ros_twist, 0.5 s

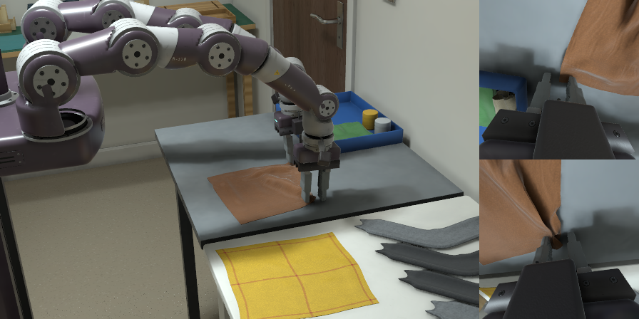R 593 -137 21, -6 1 -100, 100 0 -6, 29. L 624 72 21, 5 0 -100, -100 0 -5, 29. Base. Camera 127 -1410 766, 20 88 -43, 97 -25 -5

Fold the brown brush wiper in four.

right_twist: {linear: {x: 0.025, y: -0.001, z: 0.012}, angular: {x: -0.01, y: -0.04, z: 0.00}}
right_gripper: {position: 0.029}
left_twist: {linear: {x: 0.009, y: 0.002, z: 0.009}, angular: {x: 0.00, y: -0.05, z: 0.00}}
left_gripper: {position: 0.029}
cmd_vel: {linear: {x: 0.000, y: 0.000}, angular: {z: 0.000}}
